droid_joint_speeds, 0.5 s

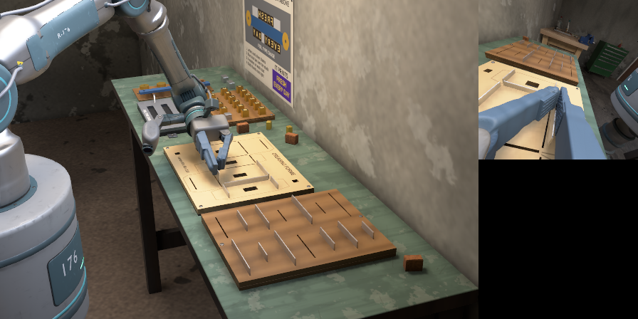R joints -67 71 78 -43 93 -24, 368 364 39, 38 -86 -33, -91 -41 3, 1. Torso joints 268. Base. Camera 586 -912 651, -12 90 -42, 99 11 -3

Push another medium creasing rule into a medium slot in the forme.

[0.00, 0.02, -0.02, 0.00, 0.00, 0.00, 1.00, 0.000, 0.000, 0.000, 0.000]
